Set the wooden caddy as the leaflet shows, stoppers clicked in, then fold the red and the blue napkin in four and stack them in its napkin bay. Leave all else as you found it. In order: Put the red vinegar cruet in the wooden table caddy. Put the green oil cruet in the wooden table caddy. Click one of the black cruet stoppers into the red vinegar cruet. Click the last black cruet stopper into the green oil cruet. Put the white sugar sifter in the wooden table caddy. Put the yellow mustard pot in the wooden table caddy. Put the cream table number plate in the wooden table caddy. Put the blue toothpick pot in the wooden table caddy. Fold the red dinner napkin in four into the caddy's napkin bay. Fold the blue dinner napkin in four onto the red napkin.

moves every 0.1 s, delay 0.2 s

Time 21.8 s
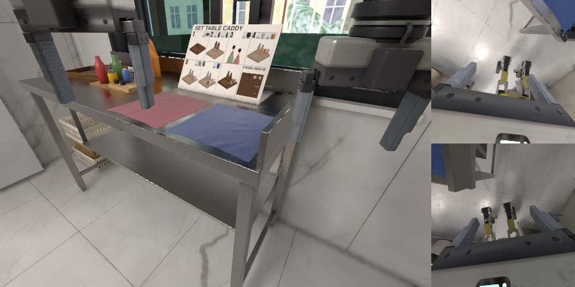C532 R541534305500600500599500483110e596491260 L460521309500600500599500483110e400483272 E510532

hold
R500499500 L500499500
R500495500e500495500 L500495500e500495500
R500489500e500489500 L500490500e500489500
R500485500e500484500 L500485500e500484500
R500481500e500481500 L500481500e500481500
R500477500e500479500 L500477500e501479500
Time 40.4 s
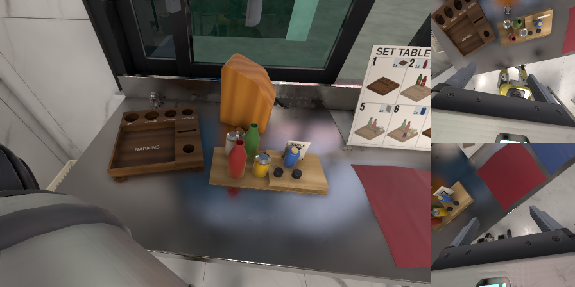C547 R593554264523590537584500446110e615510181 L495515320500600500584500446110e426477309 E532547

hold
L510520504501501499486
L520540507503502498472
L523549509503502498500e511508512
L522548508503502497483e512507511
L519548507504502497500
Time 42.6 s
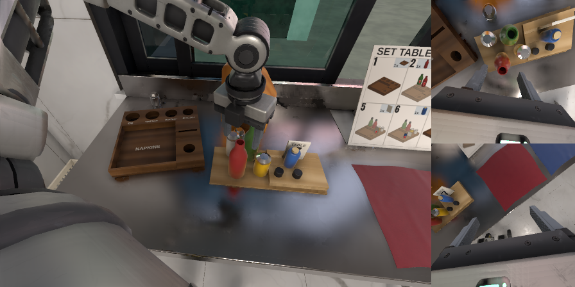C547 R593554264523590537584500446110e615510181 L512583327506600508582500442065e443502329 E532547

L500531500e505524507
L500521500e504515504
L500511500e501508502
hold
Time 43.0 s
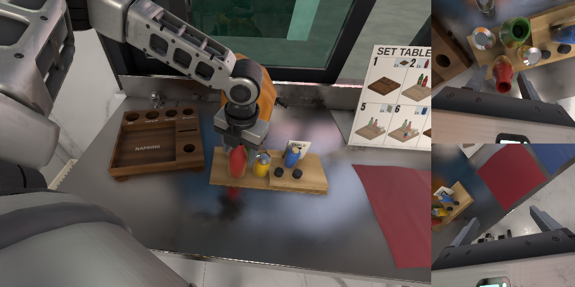C547 R593554264523590537584500446110e615510181 L512597327506600508582500443065e445511332 E532547

L500501500
L500500500
L500500500500500500477
hold
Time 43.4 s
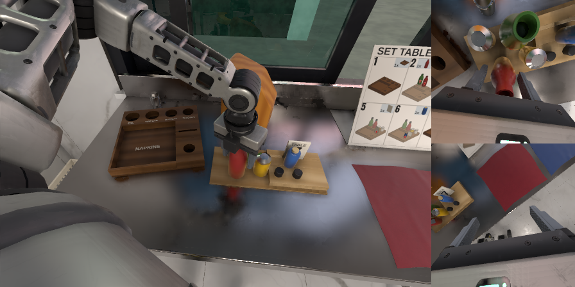C547 R593554264524590537584500446110e615510181 L512599327506600508582500442065e445512332 E532547

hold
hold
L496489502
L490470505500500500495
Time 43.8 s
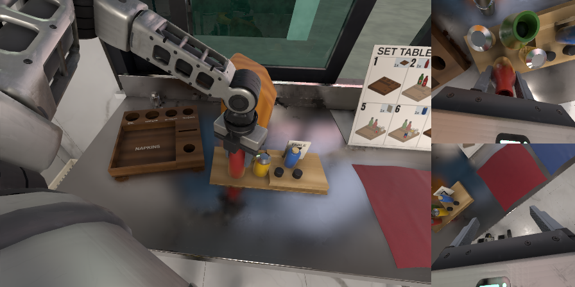C547 R593554264523590537584500446110e615510181 L512599327506600508582500443046e445512332 E532547

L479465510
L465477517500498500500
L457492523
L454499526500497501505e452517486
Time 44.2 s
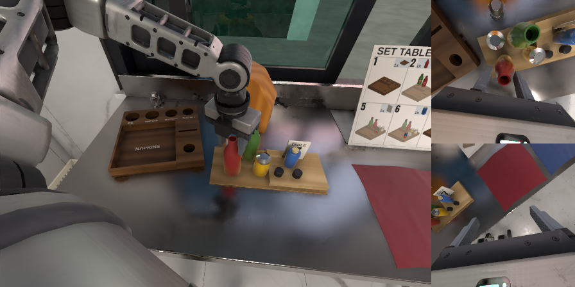C547 R593554264523590537584500446110e615510181 L503587332506599508582499443047e431509329 E532547

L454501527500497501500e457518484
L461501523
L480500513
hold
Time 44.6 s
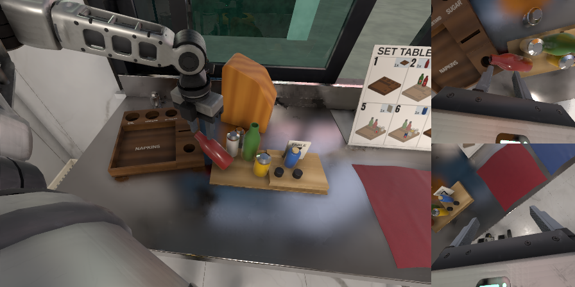C547 R593554264523590537584500447110e615510181 L484587342506600508584499446042e413515322 E532547

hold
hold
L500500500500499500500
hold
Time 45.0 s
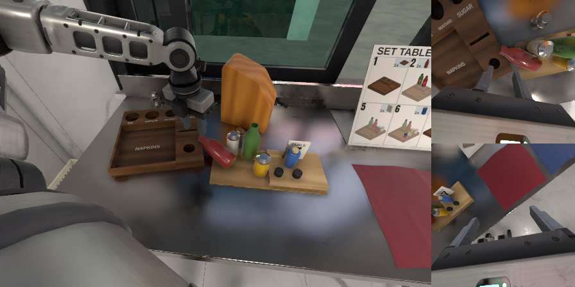C547 R593554264523590537584500446110e615510181 L483587343505600508584500446042e412515322 E532547

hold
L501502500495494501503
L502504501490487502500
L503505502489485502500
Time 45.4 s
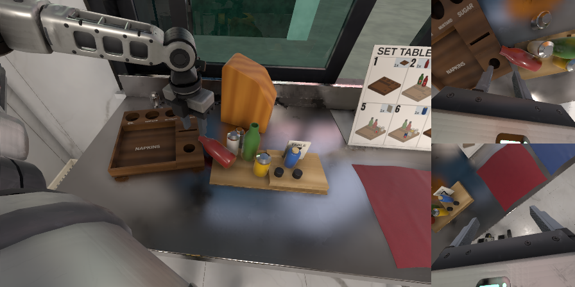C547 R593554264523590537584500446110e615510181 L483587343505600507585499448043e412515322 E532547

L503504501489485502500
L503504500489485502500
L503504501488485502503
L503504501488485502500
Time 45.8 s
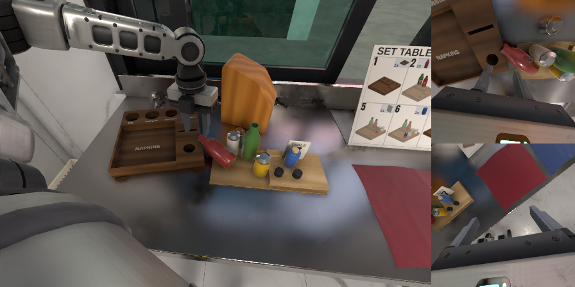C547 R593554264524590537584500446110e615510181 L484589344502599489596495471045e418516325 E532547

L504504501489485502500
L504504501489485502500
L504504501489485502503
L504504501489485502500e510501504
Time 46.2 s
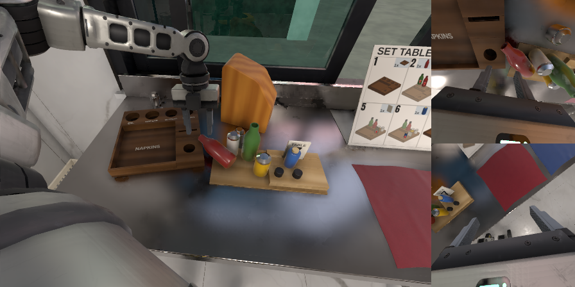C547 R593554264524590537584500446110e615510181 L486591344503596472600495495048e422517328 E532547

L504504501489485502500
L504503502489485502500
L504503501488485502500
L504503501488485502500
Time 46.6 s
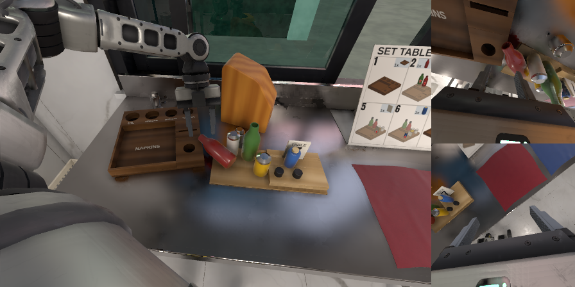C547 R593554264523590537584500446110e615510181 L487592345507591460599499515051e426518329 E532547

L505503501489485502504
L505503502489486502500
L505503502489486502505e504514502
L505504502489485502500
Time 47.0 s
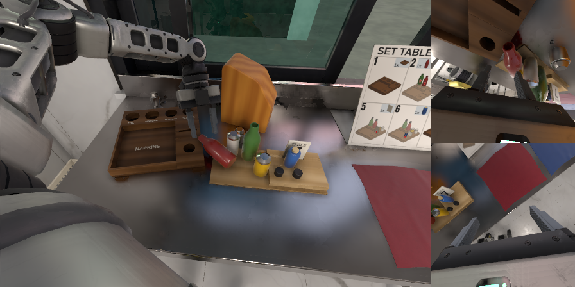C547 R593554264524590537584500446110e615510181 L490594345516582445592508539055e430523331 E532547

L504504502488485502500
L505503503489485502500
L506502503489485503503e501514499
L506502503489485502500
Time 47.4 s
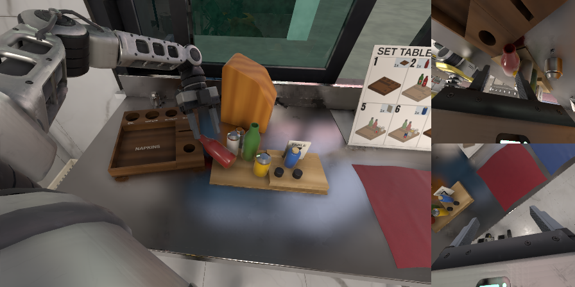C547 R593554264524590537584500446110e615510181 L492595346527573437581519556056e432528332 E532547

L505504502488485502500
L505504503489485502500e500514499
L505504503490487502500e499516498
L502503502494492501500e498511498
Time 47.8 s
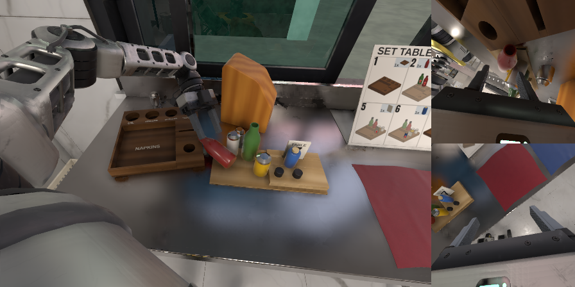C547 R593554264524590537584500446110e615510181 L494597347540562433565532568059e432535331 E532547

hold
hold
hold
L502508495
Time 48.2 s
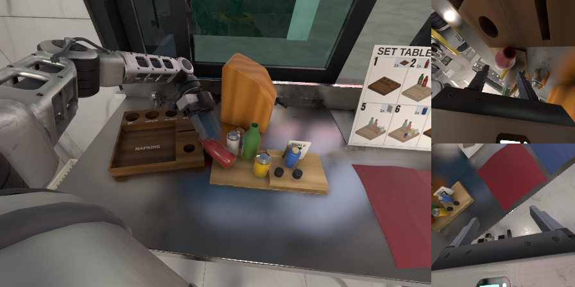C547 R593554264524590537584500446110e615510181 L495597348544559432560537571059e432538331 E532547

L503515490e496510497
L503517488e496511497
L503514490e498507498
L503511493e500504499
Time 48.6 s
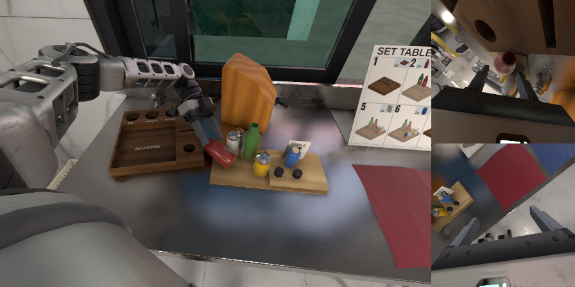C547 R593554264523590537584500446110e615510181 L496602345544559432560537571059e430541330 E532547

L502507495e499503499
L500504498
hold
L500500500
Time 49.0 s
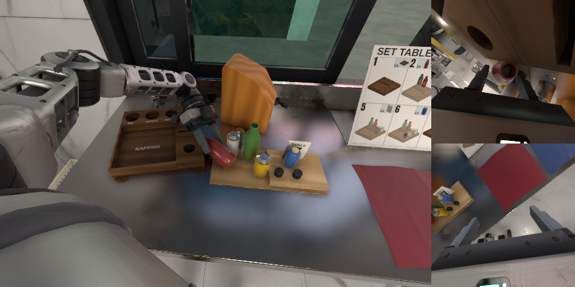C547 R593554264523590537584500446110e615510181 L497606342544559432560536571059e430542330 E532547

L500500500500500501478
L500500500
hold
hold
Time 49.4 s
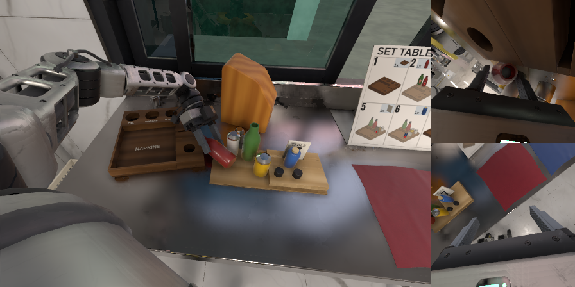C547 R593554264523590537584500446110e615510181 L496606342543560432560537571047e430542330 E532547

L500498499
L497492497
L495482495
L495466496
L496455500501500500500
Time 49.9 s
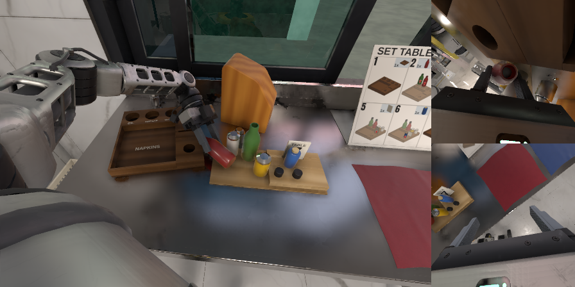C547 R593554264523590537584500446110e615510181 L495602341543560433560537571047e427540329 E532547

L491461506503502501500
L486474510506504502500
L484487511510506504500
L484495511514507505500
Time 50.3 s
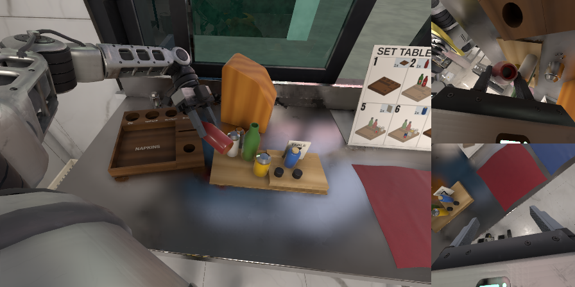C547 R593554264523590537584500446110e615510181 L491587343540564435561534571047e422533328 E532547

L482499513515508506500
L479500516515508506500e494488498
L477500517515509506500
L477500517516509506500
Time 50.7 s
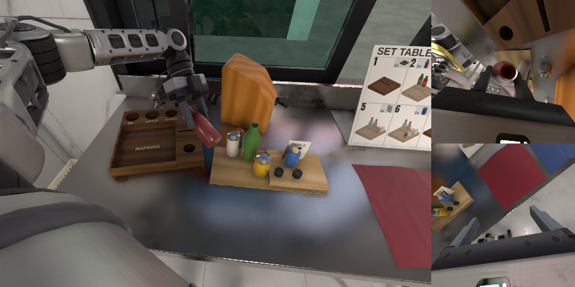C547 R593554264523590537584500446110e615510181 L483586349528580447567524571047e419528327 E532547

L478499516515508506500
L478499517515508506500
L478499517515508506500
L478499517515508506500
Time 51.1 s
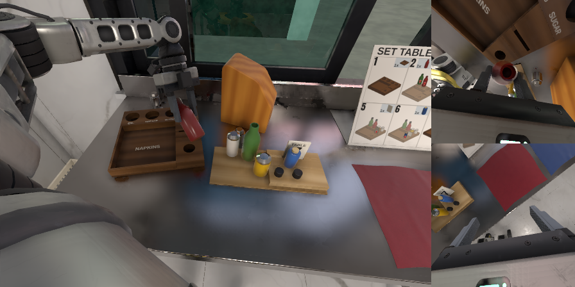C547 R593554264523590537584500446110e615510181 L474586356514592464574514566047e415526325 E532547

L478498517515508506500
L478498518515508506500
L478497518515508506500
L478497517515508506500
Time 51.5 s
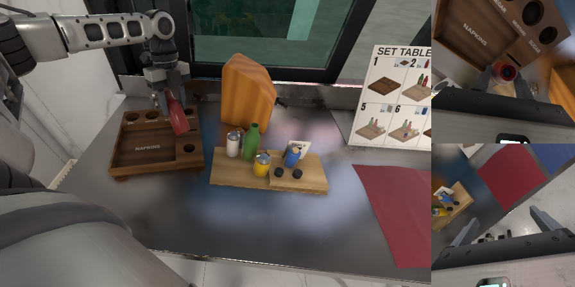C547 R593554264523590537584500446110e615510181 L464585364502599486580507559047e411524322 E532547

L478497517516508506500
L479497518516508506500
L479497518515508506500
L478497518515508506500
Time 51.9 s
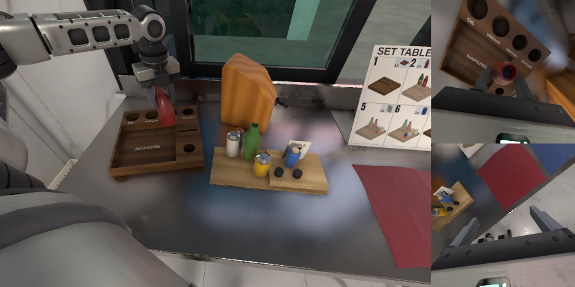C547 R593554264523590537584500446110e615510181 L454584372493599510587501550047e405525318 E532547

L478497518515508506500
L479496517515508506500
L482496515515508506500
L486499513515508506500
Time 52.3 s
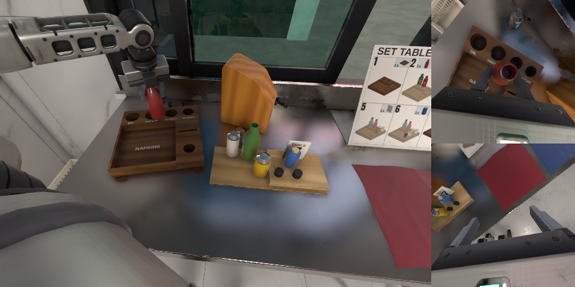C547 R593554264523590537584500446110e615510181 L445583380487593533592499539047e399526313 E532547

L487508511511506504500
L488517509506503502500
L492513506503501501500
L498505502
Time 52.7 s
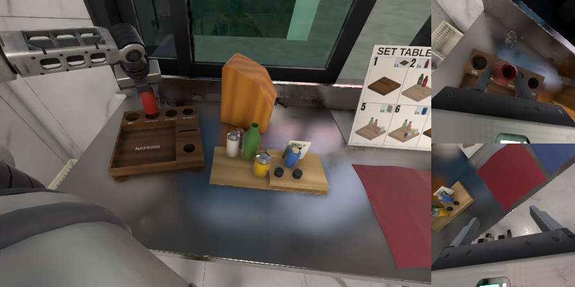C547 R593554264523590537584500446110e615510181 L439586385485586549595500530047e395528309 E532547

hold
hold
L501501499
L503504498
L503508498
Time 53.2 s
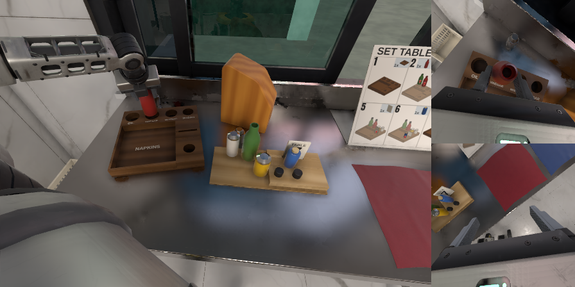C547 R593554264524590537584500446110e615510181 L439587385484585550595500530047e395528309 E532547

L501511499
L499516500
L500518500
L500513499
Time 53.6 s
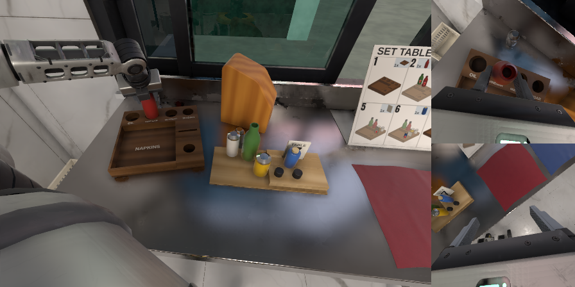C547 R593554264523590537584500446110e615510181 L439591385485585550595500530047e396528310 E532547

L500505499
hold
hold
L500500499499500500515
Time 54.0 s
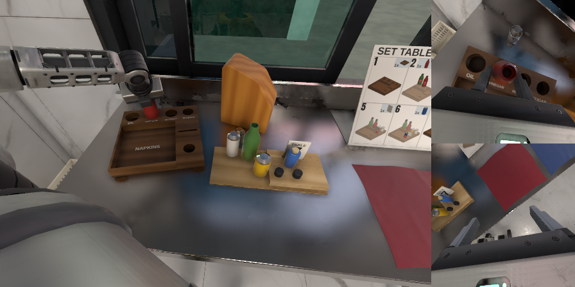C547 R593554264524590537584500446110e615510181 L439596385485585550595499530047e397529311 E532547

hold
hold
hold
L500496500
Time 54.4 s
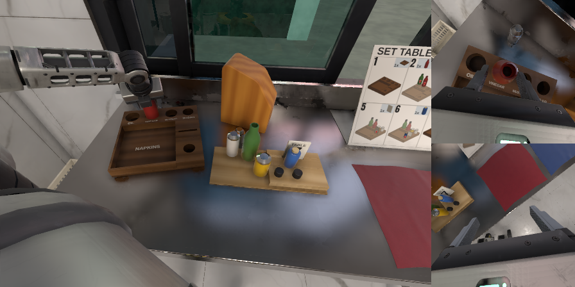C547 R593554264523590537584500446110e615510181 L439596385485585550595500530062e397529311 E532547

L500477500
L502458499
Re500500499 L513457493498499499500e501491501
L527469486496497498500
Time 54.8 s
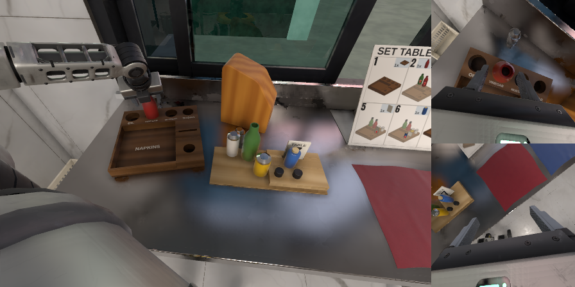C547 R593554264524590537584500446110e615510181 L439589385485585550595500530062e396528310 E532547

L540483481495496498500
L547495477493495497500
L550500475493495497500
L550501474493495497500
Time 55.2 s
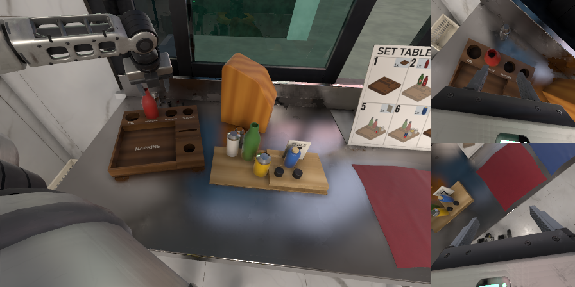C547 R593554264524590537584500446110e615510181 L455578377485589542594498535062e402524316 E532547

L551500474493495496500e534490522
L551500474492495496500
L550499475493495497500
L550500475493495496500
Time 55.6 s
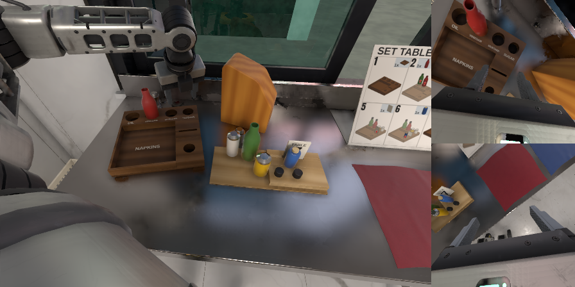C547 R593554264524590537584500446110e615510181 L477578365487594532590498543062e416520325 E532547

L550500474493495496500
L550500474492495496500e541496512
L551499474492496496500e543497510
L550499475493496496503e542498507
